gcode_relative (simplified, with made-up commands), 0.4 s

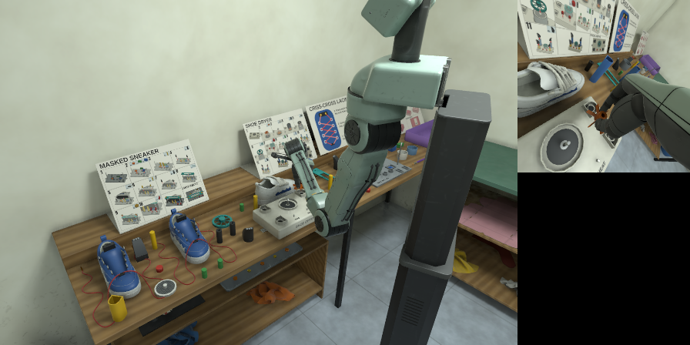R 442 -412 150, 0 -1 -100, 1 -100 1, 5, tips 19 40 148, 21 76 150, 8 54 76, -14 51 67. Base. Camera -89 890 952, 44 -76 -47, -87 -49 -1

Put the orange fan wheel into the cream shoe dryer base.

G91 G1 X25.3 Y51.6 Z-12.6 A-0.2 B-0.3 C5.7 S0.0
